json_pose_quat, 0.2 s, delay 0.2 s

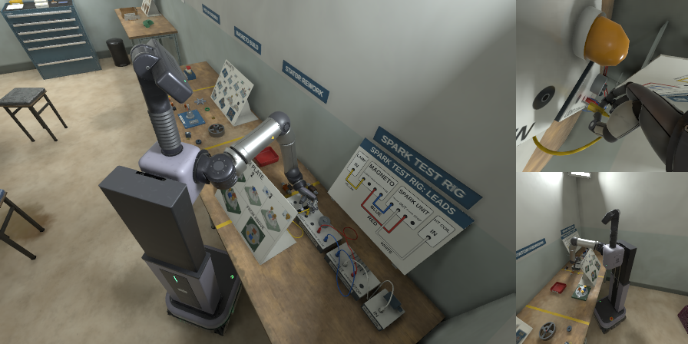R 216 -484 83, -88 -11 -46, 11 -99 3, 3, tips 15 27 90, 16 47 92, 6 38 52, -9 37 46. Base. Camera -432 -428 986, 66 19 -73, 30 -95 3
{"arm": {"position": [0.216, -0.484, 0.083], "rotation": [0.040, 0.852, 0.039, -0.520], "gripper": 0.003, "thumb": [0.015, 0.027, 0.090], "index": [0.016, 0.047, 0.092], "middle": [0.006, 0.038, 0.052], "ring": [-0.009, 0.037, 0.046]}, "base": [0.000, 0.000, 0.000]}

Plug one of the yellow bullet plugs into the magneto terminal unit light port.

{"arm": {"position": [0.216, -0.484, 0.075], "gripper": 0.000, "thumb": [0.016, 0.034, 0.088], "index": [0.017, 0.041, 0.088]}}
